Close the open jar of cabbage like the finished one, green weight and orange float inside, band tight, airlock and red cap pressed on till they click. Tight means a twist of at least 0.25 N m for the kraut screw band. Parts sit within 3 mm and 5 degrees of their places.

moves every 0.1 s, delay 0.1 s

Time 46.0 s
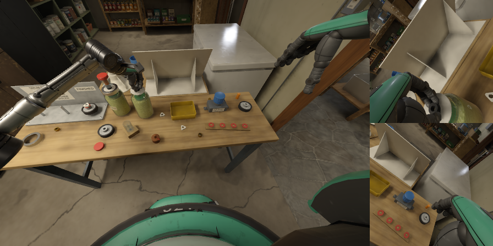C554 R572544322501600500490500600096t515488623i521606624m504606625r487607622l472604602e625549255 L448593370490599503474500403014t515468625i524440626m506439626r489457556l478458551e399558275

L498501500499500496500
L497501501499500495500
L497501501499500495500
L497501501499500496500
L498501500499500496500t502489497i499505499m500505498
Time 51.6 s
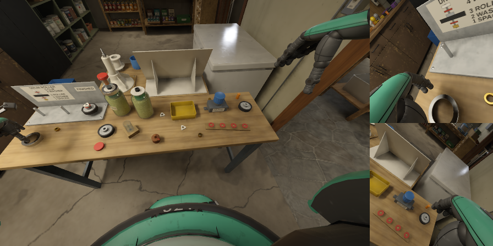C554 R572544322501600500490500600096t515488623i521606624m504606625r487607622l472604602e626549255 L316627326501600500579499439084t515503625i523404626m507404626r490460566l479461559e378553242

hold
hold
hold
L500507500
L500515500
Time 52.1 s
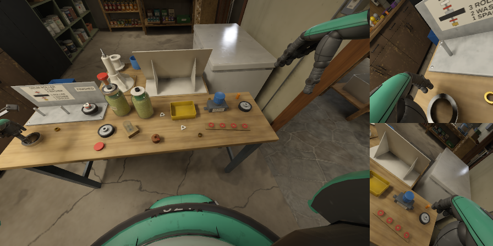C554 R572544322501600500490500600096t515488623i521606624m504606625r487607622l472604602e625549255 L316628326500600500579500439084t515503625i523404626m507404626r490460566l479461559e379553242

L501519501
L500518500
L500511500
hold
hold
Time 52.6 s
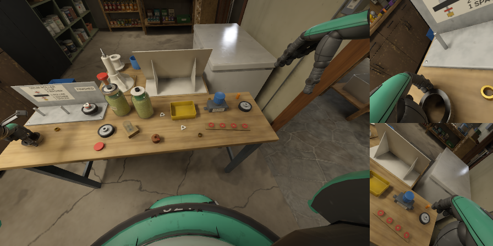C554 R572544322501600500490500600096t515488623i521606624m504606625r487607622l472604602e626549255 L316637326501600500579500439084t515503625i523404626m507404626r490460566l479461559e381558246

Lt500498500i500502500m500502500
Lt500496500i500504500m500505500
Lt500496500i500504500
Lt500496500i500504500m500505500
Lt500496500i500504500m500505500
Lt500496500i500504500m500505500
Lt500496500i500504500m500501500
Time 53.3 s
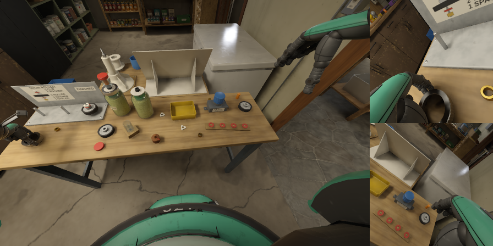C554 R572544322501600500490500600096t515488623i521606624m504606625r487607622l472604602e625549255 L316636326500600500579500439071t516497625i523411625m506411626r490460566l479461559e381558246

Lt499501500i500504500
Lt500498500i500501500m500502500
Lt500490500i500503500m500506499r500500498l500500499
Lt501482500i500506500m500508499r500500497l501500497
Lt501481500i500508500m500509499
Lt501481499i499509500m500510499r500500497l501499497
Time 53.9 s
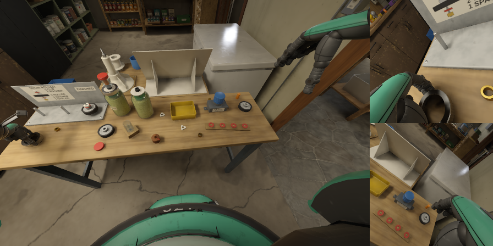C554 R572544322501600500490500600096t515488623i521606624m504606625r487607622l472604602e625549255 L316636326500600500579500439068t515495625i524412625m506412625r490460564l479461558e381558246

Lr500500497
Ll500500498
Lr500500497l500500498
hold
L500498500r500499497l500499498
L501490500
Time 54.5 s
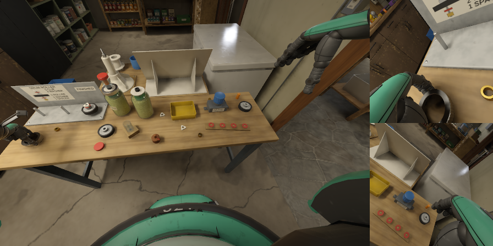C554 R572544322501600500490500600096t515488623i521606624m504606625r487607622l472604602e626549255 L316636326500600500579500439068t516495625i524412625m506412625r490460559l479460553e381558246

L502479501
L506467502500498500500t500482499r500499498l500499498
L512457504500496500500
L519454506500495501500
L525455508500494501500r500499499
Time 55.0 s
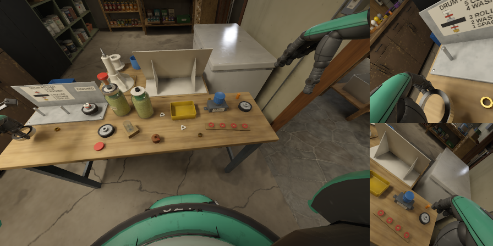C554 R572544322501600500490500600096t515488623i521606624m504606625r487607622l472604602e626549255 L321618328499600500582501443068t516495625i524412625m506412625r490459556l478458551e376548238

L530458510501493501500
L534461512501493501500
L537464513500494500500
L538466513500494500500
L540468514500493501500
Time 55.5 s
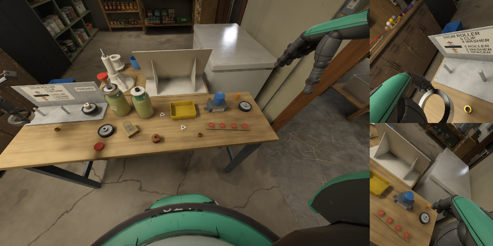C554 R572544322501600500490500600096t515488623i521606624m504606625r487607622l472604602e626549255 L339597334497600501588503454068t516495625i524412625m506412625r490458556l478458551e375543236

L542471515500493501500
L544474516501494500500e504503518
L545475516501494500500
L546476516500493500500
L546478516500493501500
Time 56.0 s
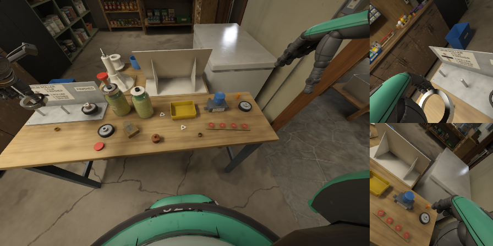C554 R572544322501600500490500600096t515488623i521606624m504606625r487607622l472604602e626549255 L362582342495600502594506466068t516495625i524412625m506412625r490458556l478458551e378546247

L547480516500494501500
L547482516500494501500
L547483517500493501500
L547485517500493501500e523501537
L547487516500494501500e522493534
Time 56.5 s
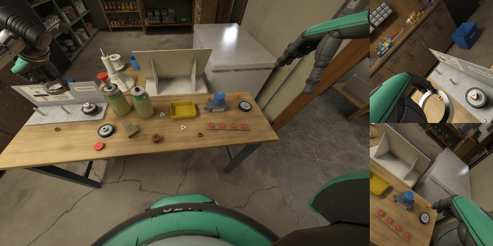C554 R572544322501600500490500600096t515488623i521606624m504606625r487607622l472604602e626549255 L388573350492600503597508478068t516495625i524412625m506412625r490458556l478458551e388549266

L547489516500495500500e518476530
L547492516500494500500e517462528
L547492516501493501500e522457529
L549495516501493501500e530464530
L549497517501494501500e536472529
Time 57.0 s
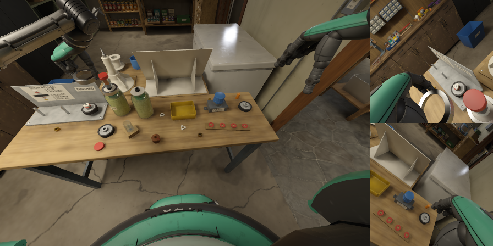C554 R572544322501600500490500600096t515488623i521606624m504606625r487607622l472604602e626549256 L414568359490599502599511490068t516495625i524412625m506412625r490458556l478458551e400532282

L549502517500494501500e542481528
L549507517500494500500e546489526
L548514516501494500500e548493522
L545521514501494501500e550497519
L536530512501494501500e546507515
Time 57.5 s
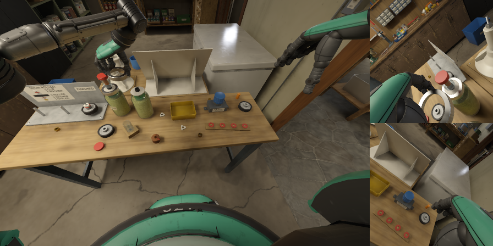C554 R572544322501600500490500600096t515488623i521606624m504606625r487607622l472604602e625549255 L440574368487599502599513502068t516495625i524412625m506412625r490458556l478458551e426526295

L526537509501494501500e538518510
L515534505501496500500e525518506
L507527502500498500500e514514502
L502516500
hold
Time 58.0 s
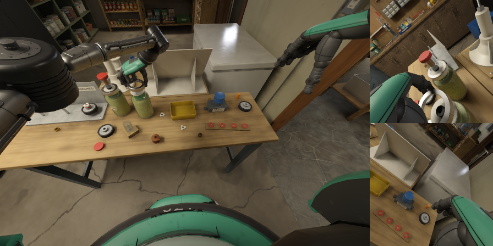C554 R572544322501600500490500600096t515488623i521606624m504606625r487607622l472604602e625549255 L448589370486599501599514509068t516495625i524412625m506412625r490458556l478458551e439533298

hold
hold
hold
L499501501498500499500
L498503502496500498500
L499504502495500498500
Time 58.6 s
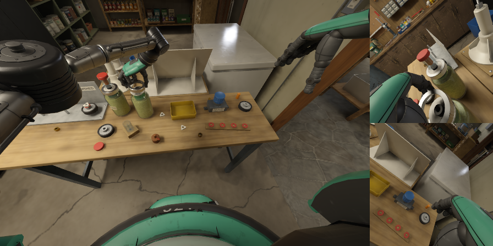C554 R572544322501600500490500600096t515488623i521606624m504606625r487607622l472604602e625549256 L448590371488599499599512508068t516495625i524412625m506412625r490458556l478458551e440534298

L499504502495500498500
L499503503495499498500
L499503503495499498500
L500504501496500499500
L500505499
